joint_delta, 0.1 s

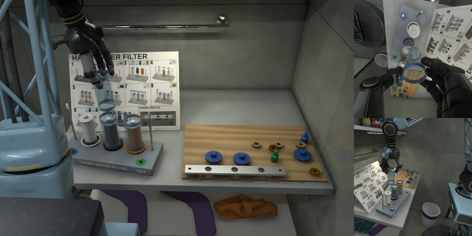R joints -6 15 8 108 -17 59 17, 639 66 298, 5 -21 -98, 99 11 3, 52, tips 0 -35 175, 30 28 177, 0 40 179, -30 28 177. Torso joints 466. Base. Camera -258 -245 780, 81 7 -58, 6 -100 -3

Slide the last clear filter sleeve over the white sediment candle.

R462508515492502512549485t500510498i500498500m500486497r500501500 B500500500
